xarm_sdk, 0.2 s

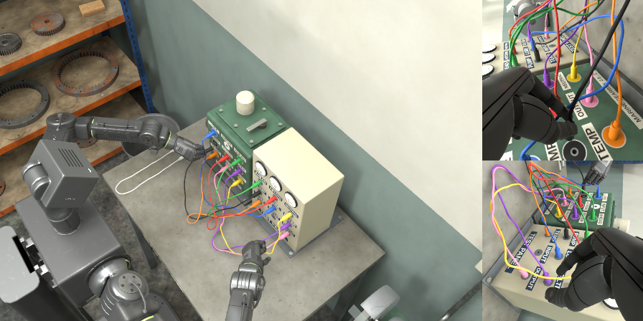R 458 -265 207, 72 -9 -69, 14 99 1, 9, tips 13 24 105, 12 55 106, 5 36 62, -8 34 55, -18 33 50. L 545 191 146, 80 -2 -60, 2 100 0, 0, tips 12 -30 105, 14 -45 106, 5 -37 57, -8 -34 51, -18 -34 46. Base. Camera 72 -688 1464, 34 47 -81, 80 -60 -1
right.set_servo_cartesian([458.1, -264.8, 207.4, 179.4, 46.3, 171.8])
right.set_gripper_position(96)
right.move_thumb(12.5, 24.0, 104.7)
right.move_index(12.5, 55.1, 105.5)
right.move_middle(5.3, 36.1, 62.3)
right.move_ring(-8.1, 33.6, 55.1)
right.move_little(-18.1, 32.6, 49.9)
left.set_servo_cartesian([545.3, 190.7, 145.6, 179.7, 53.5, 178.5])
left.set_gripper_position(0)
left.move_thumb(11.8, -29.8, 105.1)
left.move_index(13.6, -45.2, 106.0)
left.move_middle(5.5, -36.9, 56.7)
left.move_ring(-8.2, -34.4, 50.8)
left.move_little(-18.3, -33.8, 45.6)
base.move(0.0, 0.0, 0.0)

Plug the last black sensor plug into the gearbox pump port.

right.set_servo_cartesian([458.3, -265.0, 207.3, 179.4, 46.2, 171.7])
right.set_gripper_position(95)
right.move_thumb(12.6, 23.6, 104.6)
right.move_index(12.3, 55.4, 105.8)
right.move_middle(5.2, 36.2, 62.4)
right.move_ring(-8.1, 33.6, 55.0)
right.move_little(-17.9, 32.6, 50.0)
left.set_servo_cartesian([548.4, 194.6, 144.0, 179.7, 53.5, 178.5])
left.move_thumb(12.9, -38.3, 102.8)
left.move_index(14.6, -37.1, 103.8)
left.move_middle(5.5, -36.9, 56.8)
left.move_ring(-8.2, -34.4, 50.5)
left.move_little(-18.2, -33.8, 45.6)
